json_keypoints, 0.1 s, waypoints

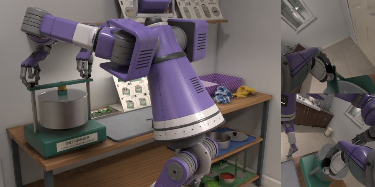R 470 -22 314, 0 0 -100, -37 93 0, 28, tips 15 25 124, 24 69 125, 6 68 125, -10 40 66. L 528 240 313, 0 0 -100, 8 -100 0, 28, tips 15 -25 125, 23 -68 125, 6 -68 125, -10 -41 66. Base. Camera -653 978 610, 60 -76 -26, -78 -62 0
{"right": {"points": [470.1, -21.4, 433.7, 479.1, -44.0, 313.8, 461.3, 0.9, 313.7], "thumb": [14.7, 25.4, 124.5], "index": [23.7, 69.0, 125.1], "middle": [6.0, 68.4, 124.7], "ring": [-9.9, 40.1, 65.6]}, "left": {"points": [528.5, 240.2, 433.3, 529.9, 216.1, 313.2, 526.2, 264.4, 313.3], "thumb": [15.4, -25.0, 124.6], "index": [23.3, -68.3, 125.5], "middle": [6.2, -68.5, 124.9], "ring": [-10.4, -40.8, 65.5]}, "base": [0.0, 0.0, 0.000]}

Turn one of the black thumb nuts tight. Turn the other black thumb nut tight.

{"right": {"points": [469.8, -21.5, 433.6, 476.8, -42.2, 313.6, 463.1, -1.1, 313.5], "thumb": [14.8, 27.7, 124.4], "index": [23.7, 67.1, 125.0], "middle": [6.0, 66.8, 124.8], "ring": [-9.7, 40.0, 65.8]}, "left": {"points": [528.2, 240.9, 432.8, 528.1, 224.7, 312.8, 527.4, 257.2, 312.8], "thumb": [15.3, -28.9, 124.0], "index": [23.3, -66.4, 125.4], "middle": [6.3, -66.8, 124.9], "ring": [-10.5, -41.1, 64.7]}, "base": [-0.1, 0.0, 0.000]}
